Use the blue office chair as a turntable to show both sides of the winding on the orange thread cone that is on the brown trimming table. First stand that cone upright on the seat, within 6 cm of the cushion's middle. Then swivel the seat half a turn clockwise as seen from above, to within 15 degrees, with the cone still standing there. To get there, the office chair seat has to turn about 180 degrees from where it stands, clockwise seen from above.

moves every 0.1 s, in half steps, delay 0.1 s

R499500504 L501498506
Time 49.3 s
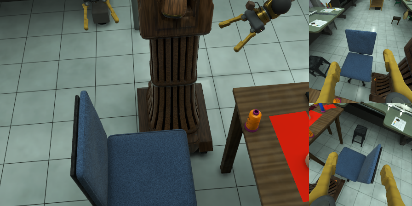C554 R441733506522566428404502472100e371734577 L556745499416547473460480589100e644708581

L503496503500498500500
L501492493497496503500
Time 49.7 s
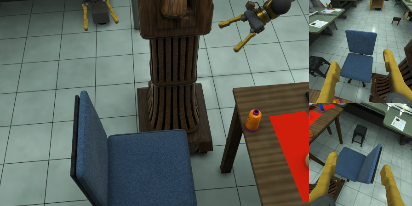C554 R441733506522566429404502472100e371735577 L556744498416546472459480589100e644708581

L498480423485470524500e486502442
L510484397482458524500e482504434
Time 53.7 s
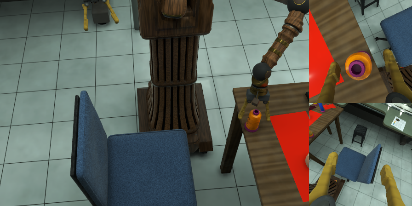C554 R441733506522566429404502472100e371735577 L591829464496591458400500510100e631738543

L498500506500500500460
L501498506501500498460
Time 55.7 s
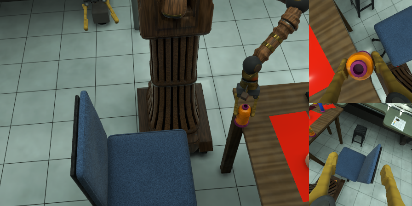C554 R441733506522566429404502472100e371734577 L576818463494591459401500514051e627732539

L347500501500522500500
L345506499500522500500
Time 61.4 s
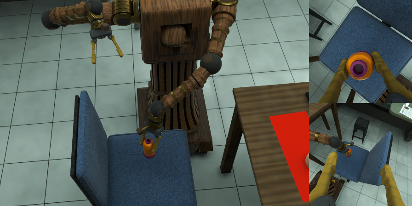C554 R441779505522566428404503473100e371780577 L477878459476591466418500557051e548798520

R504552511e502530494 L504546508e486568507
R505554509e501532493 L504548508e485570509
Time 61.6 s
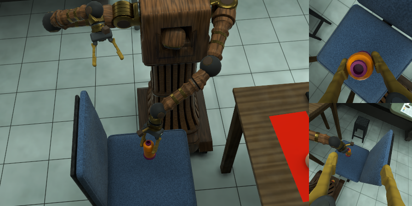C554 R441783505522566428404503473100e371784577 L477882459476591466418500557051e548802520

R505554509e502534491 L502548507e485570509
R504556508e502534491 L502548507e485572509
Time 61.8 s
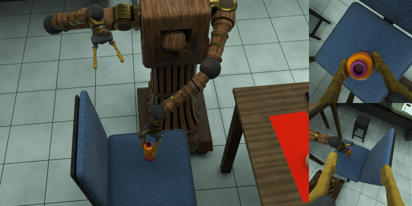C554 R441787505522566429404503473100e371788577 L477886459476591466418500557051e548805520

R504554508e501534493 L502548507e485570509
R504552508e502532494 L502546507e486568507
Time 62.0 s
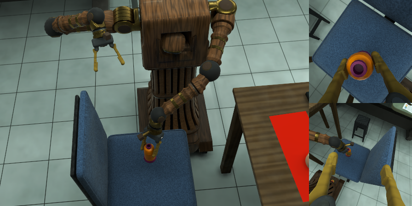C554 R441791505522566428404503473100e371792577 L477890459476591466418500557051e548810520

R505556509e501534493 L502550507e486572507
R504558508e501538493 L502550507e486574507
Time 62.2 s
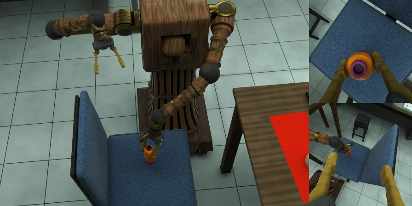C554 R441795505522566428404503473100e371796577 L477894459476591466418500557051e548814520

R504556508e501538493 L502550507e486574507
R502552507e502534491 L503546505e489570507
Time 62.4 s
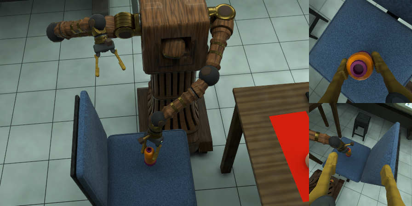C554 R441800505522566429404503473100e371800577 L477899459476591466418500557051e548818520

R504544508e502528491 L505538507e492564504
R502532507e502518491 L505528507e492554504
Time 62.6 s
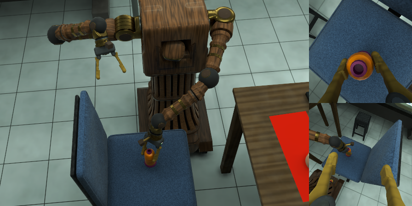C554 R441804506522566429404502472100e371804577 L477903459476591466418500557051e548822520

R501520506 L502516507e491542505
L502506507
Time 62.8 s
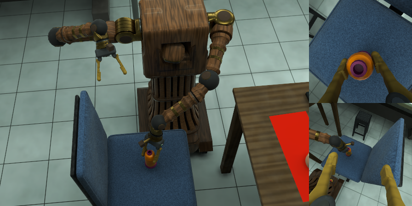C554 R442807506522566429404502472100e371808577 L477905459476591466418500557051e548826520

hold
hold
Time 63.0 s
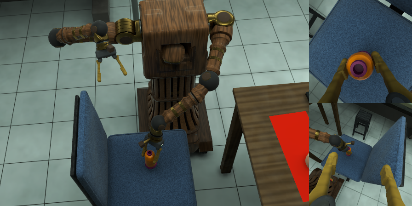C554 R442808506522567429404502472100e371809577 L477906459476591466418500557051e549827520

hold
L502508507
L502520507
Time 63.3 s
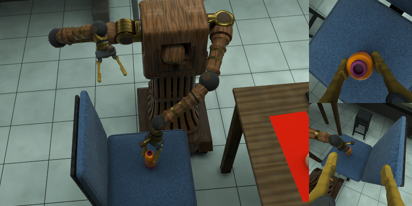C554 R441809506522567429404502472100e371809577 L477906459476591466418500557051e549827520

L502530507
L502532507
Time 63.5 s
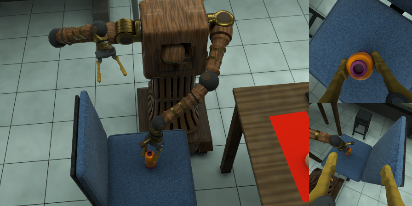C554 R441809506522567429404502472100e371809577 L477907459476591466418500557051e548828520

L504526508
L502518507500500500539
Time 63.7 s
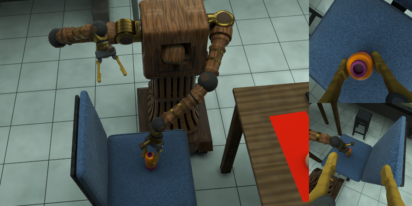C554 R441809506522567429404502472100e371809577 L477910459476591466418500557051e547830521

hold
hold
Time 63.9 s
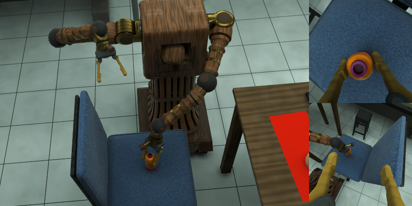C554 R441809506522567429404502472100e371809577 L477912459476591466418500557052e546832522

L504498508
hold
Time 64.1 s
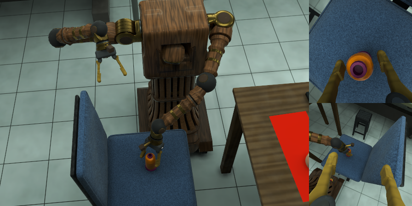C554 R441808506522567429404502472100e371809577 L477913459476591466418500557086e546832522

hold
hold
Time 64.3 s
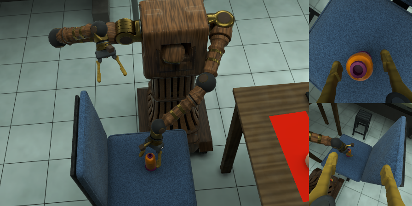C554 R441808506522567429404502472100e371809577 L477913459476591466418500557090e546832522

hold
R501490506 L504494508
R501482506e502474494 L504486508e488508508
R501472506e502464494 L502476507e488496508
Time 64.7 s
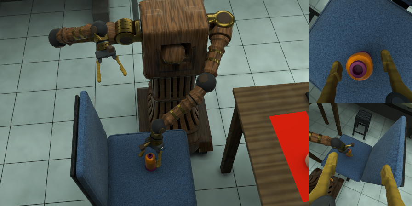C554 R441808506522567429404502472100e371809577 L477913459476591466418500557090e546832522

R499458504e502450494 L502464507e488484508
R499448504e502440494 L502452507e489474507
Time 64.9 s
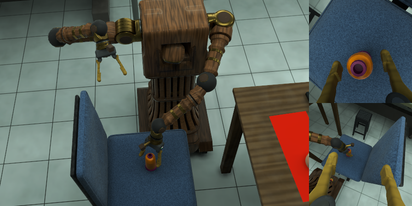C554 R441807506522567429404502472100e371808577 L477912459476591466418500557090e546831522

R499436504e502430494 L502440507e493464505
R499436504e502432494 L505442507e492466506
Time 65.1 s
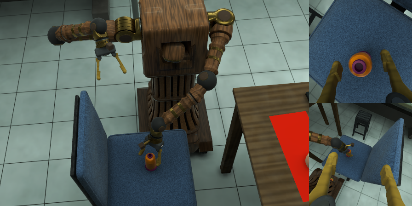C554 R441804506522568430404502472100e371805577 L477908459476591466418500557090e546828522

R501436506e502430494 L504442508e491466508
R499440504e502432494 L504444508e488466508
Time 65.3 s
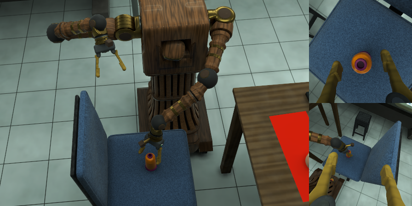C554 R441799506522567429404502472100e371801577 L477904459476591466418500557090e547824521

R500444503e502430494 L501442508e488466508
R500450503e502436494 L502448507e487470510
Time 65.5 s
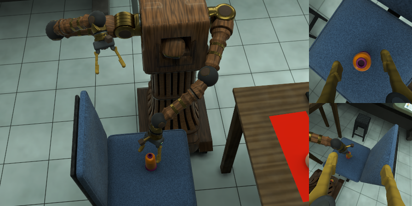C554 R441794506522566429404502472100e371797577 L477900459476591466418500557090e547820521

R499454504e502438494 L502452507e487474510
R501450506e502438494 L504452508e487472510
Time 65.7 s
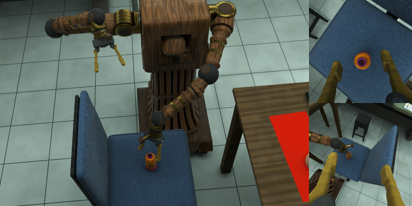C554 R441791506522567429404502472100e371793577 L477896459476591466418500557090e547816521

R501448506e502436494 L504450508e487470510
R501442506e502432494 L504446508e487468510
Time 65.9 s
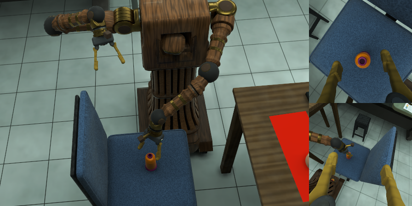C554 R441788506522567429404502472100e371790577 L477892459476591466418500557090e547813521

R501440506e502428494 L502440507e487464510
R499448504e502430494 L502444507e487466510
